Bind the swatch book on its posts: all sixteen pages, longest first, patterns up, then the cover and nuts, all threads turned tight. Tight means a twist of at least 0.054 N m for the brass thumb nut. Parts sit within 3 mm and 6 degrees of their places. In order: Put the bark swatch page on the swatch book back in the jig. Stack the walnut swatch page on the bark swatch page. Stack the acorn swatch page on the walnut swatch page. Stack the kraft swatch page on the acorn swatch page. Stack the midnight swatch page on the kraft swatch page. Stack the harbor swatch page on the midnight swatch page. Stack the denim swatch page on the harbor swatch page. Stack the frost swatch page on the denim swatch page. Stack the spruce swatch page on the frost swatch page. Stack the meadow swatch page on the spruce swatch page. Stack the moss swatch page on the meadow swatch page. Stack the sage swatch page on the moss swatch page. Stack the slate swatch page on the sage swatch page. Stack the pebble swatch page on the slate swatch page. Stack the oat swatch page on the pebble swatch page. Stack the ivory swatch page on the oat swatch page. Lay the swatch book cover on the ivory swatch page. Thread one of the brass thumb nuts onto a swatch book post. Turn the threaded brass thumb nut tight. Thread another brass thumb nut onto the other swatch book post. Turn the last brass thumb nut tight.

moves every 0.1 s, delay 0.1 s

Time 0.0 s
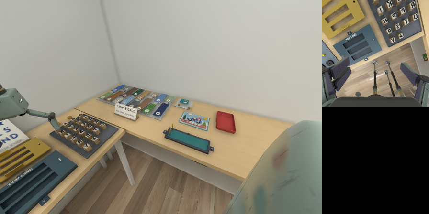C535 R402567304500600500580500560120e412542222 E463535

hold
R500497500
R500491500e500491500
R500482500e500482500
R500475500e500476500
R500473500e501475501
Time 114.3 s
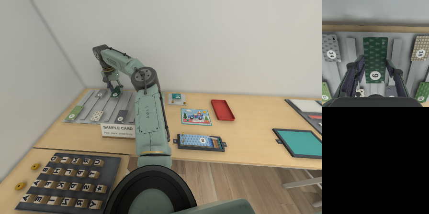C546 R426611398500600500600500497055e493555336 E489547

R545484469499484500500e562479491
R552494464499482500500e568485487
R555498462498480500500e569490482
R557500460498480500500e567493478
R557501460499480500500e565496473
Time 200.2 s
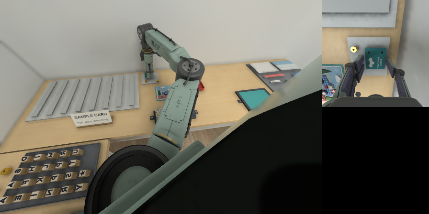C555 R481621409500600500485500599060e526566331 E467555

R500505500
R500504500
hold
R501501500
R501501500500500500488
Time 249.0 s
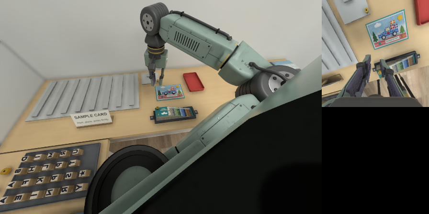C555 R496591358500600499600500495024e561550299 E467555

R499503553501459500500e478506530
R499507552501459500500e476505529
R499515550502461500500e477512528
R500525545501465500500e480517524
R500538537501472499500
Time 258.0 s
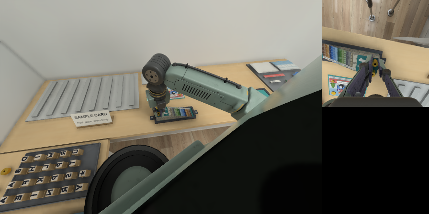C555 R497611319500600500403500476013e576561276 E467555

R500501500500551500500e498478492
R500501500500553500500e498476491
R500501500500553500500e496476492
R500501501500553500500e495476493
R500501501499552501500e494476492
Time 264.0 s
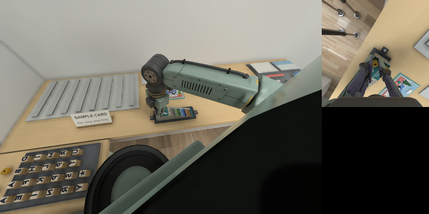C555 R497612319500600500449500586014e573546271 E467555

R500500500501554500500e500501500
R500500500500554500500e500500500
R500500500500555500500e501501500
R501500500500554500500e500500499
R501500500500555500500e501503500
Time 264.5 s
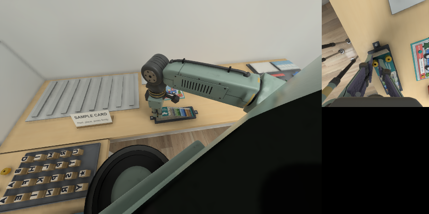C555 R498612319501600500550500586014e573546271 E467555

R501500500500554500500e501501500
R500500500501554500500e499496498
R500500500501554500500e500498498
R500500500501553500500e500498498
R500500500500547500500e501504502
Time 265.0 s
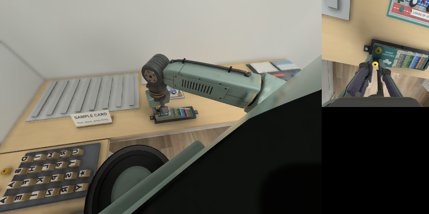C555 R498612319500600500598500517014e573545270 E467555

R500500500500539500500
R500500500500522500500
R500500500500508500500
hold
hold
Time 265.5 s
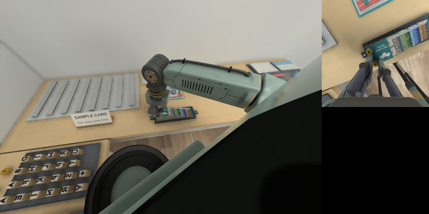C555 R498612319500600500596500472014e573545270 E467555

R500500500500492500510
R500500500500482501506
R500500501500467501500
R500500501500454500500
R500500500500447500500e504523508
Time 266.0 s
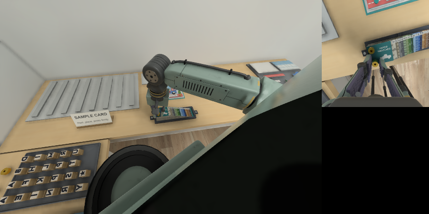C555 R498612320499600500600501505020e575552272 E467555

R500500500500445500500
R500500500500446500500
R499500500500446500500e501521509
R499500501501447499500
R499500500501445499500e500515507
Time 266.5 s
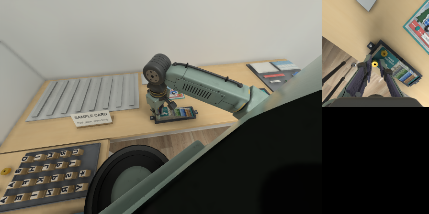C555 R498612320499600500552501586020e576564276 E467555

R500501500500446500500e499501501
R500500500500446500500e500501500
R500500500500447500500e500494498
R499500499500447500500e500498500
R500500499500446500500e500503501
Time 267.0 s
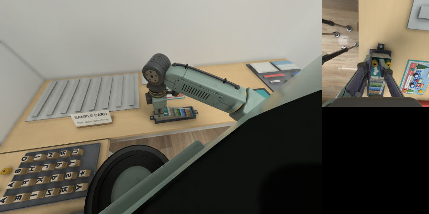C555 R498612320500600500458500591020e576564277 E467555

R499500499500446500500e501501500
R500500500500445500500e500502501
R500500500500446500500e501496498
R500500500500445500500e500500500
R500500500501446500500e499503501
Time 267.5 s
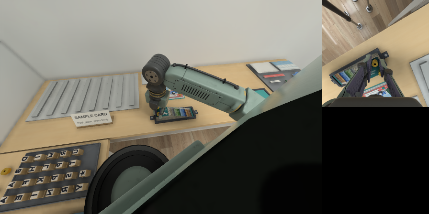C555 R498612319500600500400500507020e576564277 E467555

R500500500500453500500e500497499
R501500500500462500500e500496498
R501500499500478500500
hold
R500500500500499500500
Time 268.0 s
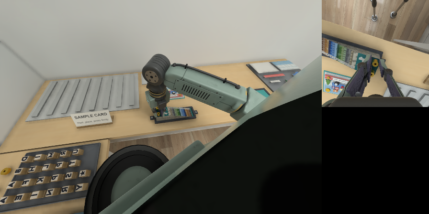C555 R498612319500600500411500454020e576565277 E467555

hold
R500500501500501500489
R499500501500508500500
R499499500500517500500e500492498
R500499500500532500500e499484495
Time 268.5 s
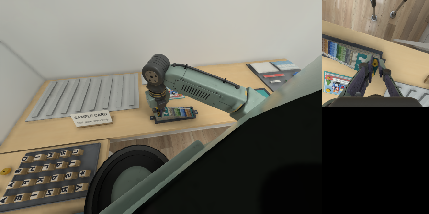C555 R497612319500600500407500464014e576564277 E467555

R500499500500546500500
R500499500500554500494e498476492
R500499500500554500500
R499499500500554500500e496474492
R499499500500555500500
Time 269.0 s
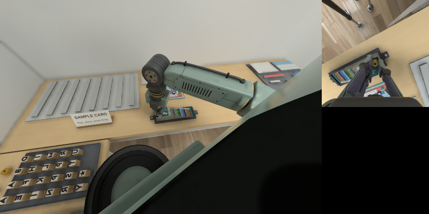C555 R498612319500600500414500551013e575552273 E467555

R499499500500555500500e495473491
R499499501500554501500e497486495
R499499501500554501500e499495497
R499499501500554500500e502502500
R499499501500554500500e500501501
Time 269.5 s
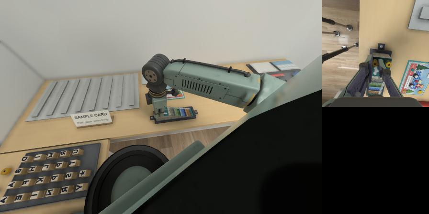C555 R498612320500600500495500600013e573546271 E467555

R499499501500553500500e501502501
R499500500501553500500e501501499
R499500500501553500500
R499500500501554501500e500500498
R499499501500554501500e501501499
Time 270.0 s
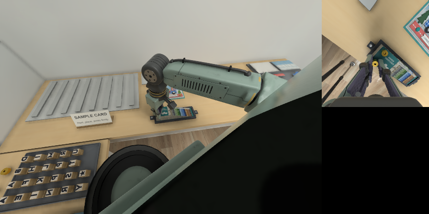C555 R498612320500600500585500553013e573545270 E467555

R500499501500553501500e502505500
R500500500500552500500e500499499
R500500500500548500500e502506501
R500500500500539500500
R500499500500522501504
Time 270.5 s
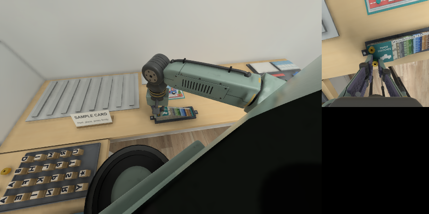C555 R498612320500600500598500480013e573545271 E467555

hold
hold
R500500500500500500500
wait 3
R500500500501492500510
R500500500501482500507
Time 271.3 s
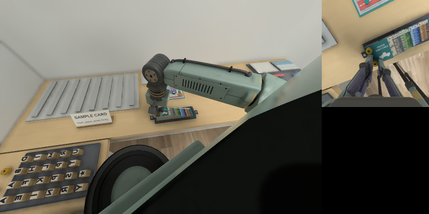C555 R498612319500600500596500474013e574545270 E467555

R500500501500467500500
R500500501500454500500
R500500501500448500500e504523508
R500500500500446500500
R499500500500446499500
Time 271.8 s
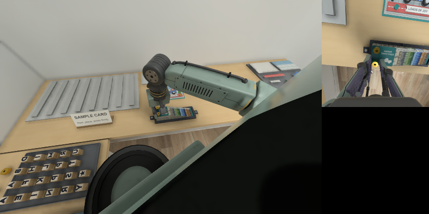C555 R498612320500600500590500544020e576557274 E467555

R499500500500447499500e501521510
R500500500500447500500
R500500500500446500500e500517506
R499500500500446500500e500500501
R499500500500446499500e499497502
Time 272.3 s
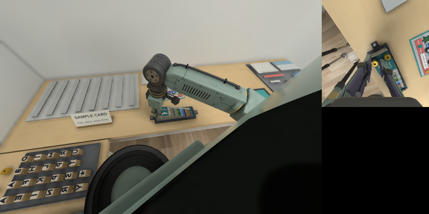C555 R498612320499600500515500599020e576565277 E467555

R500500499500447499500e500497500
R500500500500445500500e501500499
R500500500500445500500e501505501
R499500500500445500500e501498499
R499500500500445500500e500499500
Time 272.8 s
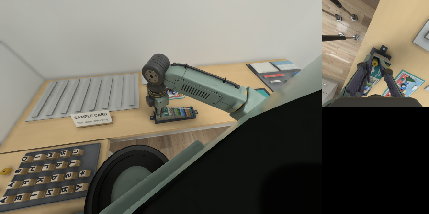C555 R497612320500600500427500568020e576565277 E467555

R500500499500446500500e500496498
R500500499500446500500e502501498
R501500499500448500500e501505500
R500500500500453500500e501503500
R500500500500461500500e500495498
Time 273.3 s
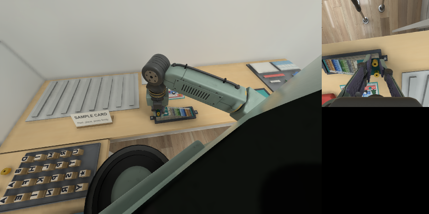C555 R497612319500600500402500480020e576566277 E467555

R500500500500478500500
R500500500500492500500
hold
hold
R500500500500508500488e501494497
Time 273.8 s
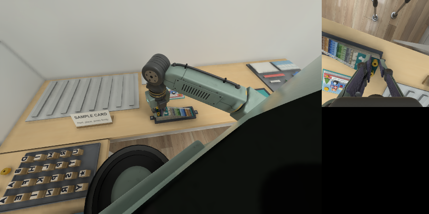C555 R497612319500600500411500454020e576564277 E467555

R500500499500518500500
R500500499500533500500
R500500500500546500500e499481493
R500500500500552500500
R500500500500555500494e497475492
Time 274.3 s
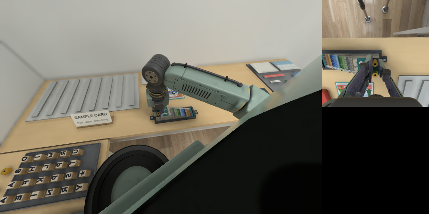C555 R497612319500600500400500505014e576556274 E467555

R500500500500555500500e496475492
R500500500500554500500e495474492
R500500501500554500500
R500500501500554500500e498490497
R500500501500554500500
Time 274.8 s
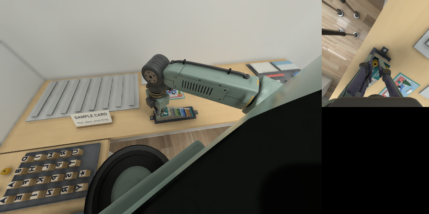C555 R498612320500600500448500586013e574546271 E467555

R500500500500554500500e501502500
R500500500500554500500
R500500500500553500500e502501499
R500500500500553500500e500500500
R500500500500554500500e501504501
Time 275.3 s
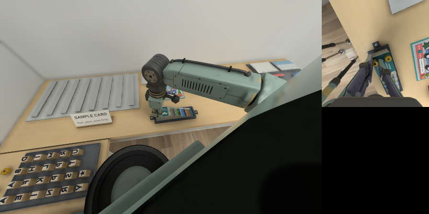C555 R498612320500600500550500586013e573545271 E467555

R500500500500554500500e500500500
R500500500500555500500e502501499
R500500500500554500500e501500499
R500500500500553500500e501502500
R500500500501547500500e501503500
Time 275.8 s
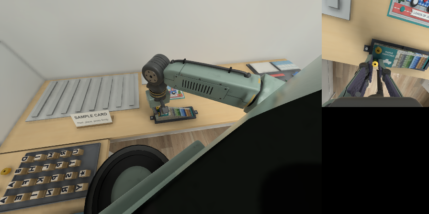C555 R498612319500600500599500517013e574546271 E467555

R500500500501537500500
R500500500500522500500
R500500500500508500500
hold
hold
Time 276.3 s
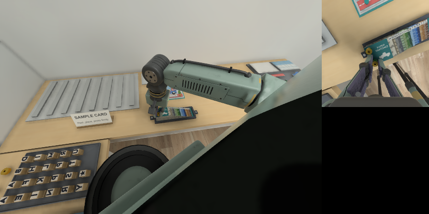C555 R498612319500600500596500473013e573545270 E467555

R500500501500492500510
R500500501500483500506
R500500501500467501500
R500500501500454500500e505521506
R500500501500447500500
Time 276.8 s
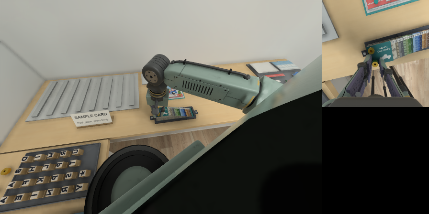C555 R498612320499600500600501506020e575552272 E467555

R500500500500447499500e504521508
R500500500500446500500
R499500500500445500500e501521509
R499501500500445500500
R500501500500445499500e500518508
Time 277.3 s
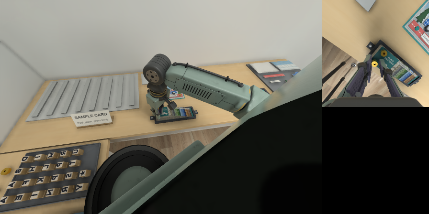C555 R498612320499600500552500585019e576564276 E467555

R500500500500445500500e500501501
R499500500501446500500e500497499
R500500499501446500500e500503500
R499500499500445500500e500501501
R500499500500445500500e500502501
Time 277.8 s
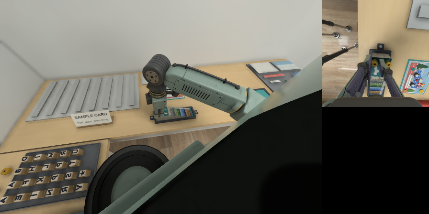C555 R498612320500600500459500591019e576565277 E467555

R500500500500446500500e500496499
R500500500500446500500e500499500
R500500500501445500500e499503501
R500500500501445500500e500500499
R500500499500448500500e500501500
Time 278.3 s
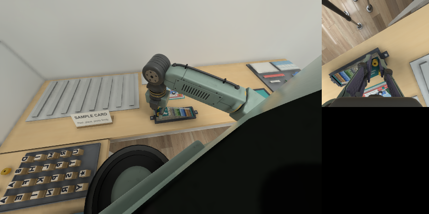C555 R497612320499600500401499517019e576565277 E467555

R500500499500453500500e499504502
R500500500500461500500e500497499
R501500500500477500500e500490496
hold
R500500500500499500500
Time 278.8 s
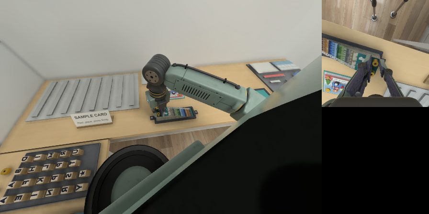C555 R498612319500600500411500454020e576564276 E467555

hold
R500500500500501500489
R500500500500508500500
R499501500500517500500
R499501500500533499500e499484497
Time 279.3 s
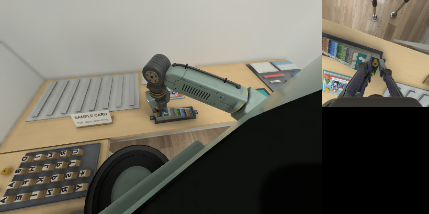C555 R498612319500600500408500461014e576563276 E467555

R499500500500546500500
R500500500500553500494e498477492
R500501500500554500500e497476492
R500501500500555500500e496475492
R500500500500554500500e495475492
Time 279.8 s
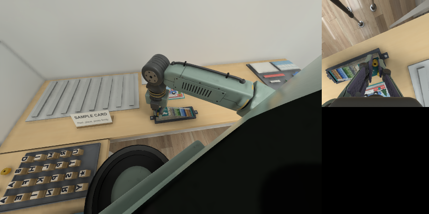C555 R497612320500600500410500543013e575551273 E467555

R500500500500553500500
R500501500500555500500e497490497
R500501500500554500500
R499501500500554500500e501503502
R499501500500555500500
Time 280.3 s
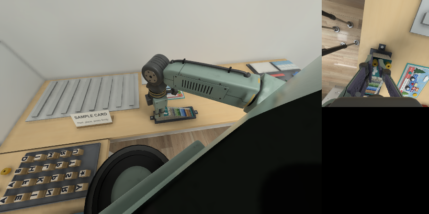C555 R498612320500600500484500599013e573545271 E467555

R500501501500555500500e502506502
R500501501500555500500
R500501501500555500500e502507502
R500501500501554500500
R500501500501555500500e501502499
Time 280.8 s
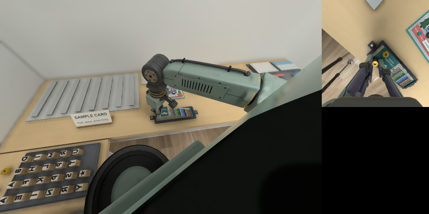C555 R498612320500600500579500561013e573546271 E467555

R500501501500554500500e500498499
R500501501500554500500e501503501
R500501501501547500500e501504501
R500501500501539500500
R500501501500522500500
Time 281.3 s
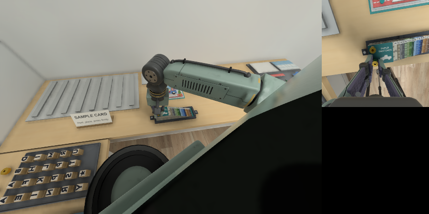C555 R498612319500600500599500485013e574546270 E467555

R500501501500508500500
hold
hold
R500500501501492500510
R500500502501482500506
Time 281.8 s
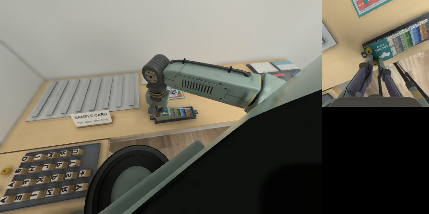C555 R498612319500600500596500472013e573545270 E467555

R500500502501466500500
R500500501500454500500e505522507
R500500500500447500500
R500500500500446499500e503521508
R500500500500446499500
